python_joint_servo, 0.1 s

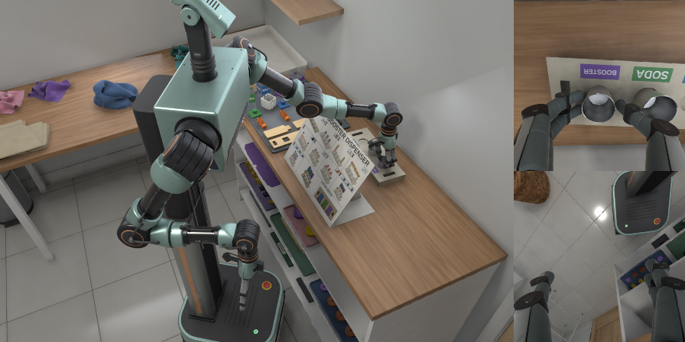R joints -40 8 135 0 -95 -80, 206 -280 91, 0 -11 -99, 9 99 -11, 126, tips 0 -75 146, 12 74 147, -12 74 147. L joints 41 16 38 12 -79 -72, 596 403 59, 2 0 -100, -52 86 0, 45, tips 0 32 145, 12 -30 146, -12 -31 146. Torso joints 881. Base. Camera 450 -954 1315, -20 68 -71, 97 22 -6
right.servo_j([-0.704, 0.141, 2.359, -0.004, -1.655, -1.393])
right.gripper.move(0.126)
right.move_thumb(0.000, -0.075, 0.146)
right.move_index(0.012, 0.074, 0.147)
right.move_middle(-0.012, 0.074, 0.147)
left.servo_j([0.712, 0.282, 0.664, 0.215, -1.382, -1.250])
left.gripper.move(0.045)
left.move_thumb(0.000, 0.032, 0.145)
left.move_index(0.012, -0.030, 0.146)
left.move_middle(-0.012, -0.031, 0.146)
torso.move(0.881)
base.move(0.000, 0.000, 0.000)

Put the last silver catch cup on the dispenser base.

left.servo_j([0.694, 0.287, 0.730, 0.220, -1.428, -1.240])
left.gripper.move(0.047)
left.move_index(0.012, -0.032, 0.146)
base.move(0.000, 0.000, -0.001)
